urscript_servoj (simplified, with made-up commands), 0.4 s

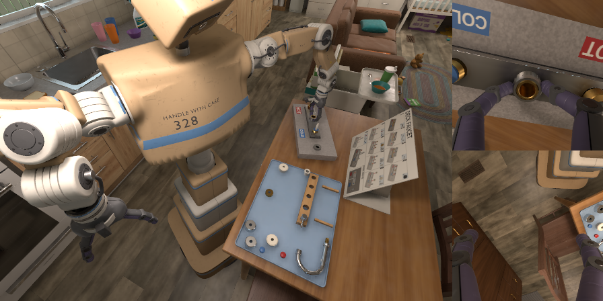R joints 150 49 -129 127 -77 34 69, 296 -336 1164, 0 0 -100, 0 100 0, 126, tips 0 -74 146, 0 74 147. L joints 28 93 -106 68 -13 25 58, 50 710 830, 0 -1 -100, -90 44 0, 33, tips 0 24 145, 0 -25 146. Torso joints 596. Base. Camera 577 -229 1663, -55 35 -76, 56 83 -2
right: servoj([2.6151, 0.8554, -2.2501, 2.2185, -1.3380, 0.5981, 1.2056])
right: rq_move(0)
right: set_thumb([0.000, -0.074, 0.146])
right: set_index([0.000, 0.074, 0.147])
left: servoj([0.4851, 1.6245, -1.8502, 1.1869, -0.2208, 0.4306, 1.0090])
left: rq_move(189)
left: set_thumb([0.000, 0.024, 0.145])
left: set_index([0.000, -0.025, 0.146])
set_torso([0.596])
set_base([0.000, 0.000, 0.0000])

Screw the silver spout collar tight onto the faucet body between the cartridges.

right: servoj([2.6144, 0.8555, -2.2506, 2.2176, -1.3381, 0.5977, 1.2045])
left: servoj([0.4197, 1.6270, -1.7897, 1.1950, -0.2156, 0.4217, 0.2962])
left: rq_move(219)
left: set_thumb([0.000, -0.002, 0.133])
left: set_index([0.000, 0.017, 0.124])
set_base([0.000, 0.000, -0.0001])
